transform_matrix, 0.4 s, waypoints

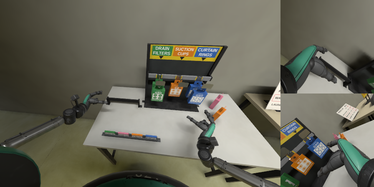R 435 -304 175, 95 32 -8, 32 -94 11, 96, tips 16 -13 123, 24 102 126, 6 106 125, -10 40 66, -21 39 59. L 509 309 189, 60 -71 -38, -76 -65 1, 96, tips 15 12 123, 24 -105 125, 6 -107 125, -10 -40 66, -21 -39 59. Base. Head 6 43. Camera 86 8 653, 72 7 -69, 10 -100 0
right matrix: 0.036 0.325 0.945 0.435 0.130 -0.939 0.318 -0.304 0.991 0.111 -0.076 0.175; gripper: 0.096; thumb: 0.016 -0.013 0.123; index: 0.024 0.102 0.126; middle: 0.006 0.106 0.125; ring: -0.010 0.040 0.066; little: -0.021 0.039 0.059
left matrix: 0.248 -0.764 0.596 0.509 -0.283 -0.646 -0.709 0.309 0.927 0.007 -0.376 0.189; gripper: 0.096; thumb: 0.015 0.012 0.123; index: 0.024 -0.105 0.125; middle: 0.006 -0.107 0.125; ring: -0.010 -0.040 0.066; little: -0.021 -0.039 0.059
base: 0.000 0.000 0.000
head: 0.099 0.751

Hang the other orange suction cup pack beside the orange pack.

right matrix: 0.046 0.442 0.896 0.426 0.171 -0.887 0.429 -0.453 0.984 0.134 -0.117 0.146; index: 0.024 0.105 0.125; middle: 0.006 0.107 0.125; little: -0.021 0.039 0.060
left matrix: 0.248 -0.763 0.596 0.509 -0.283 -0.646 -0.709 0.309 0.927 0.007 -0.376 0.188
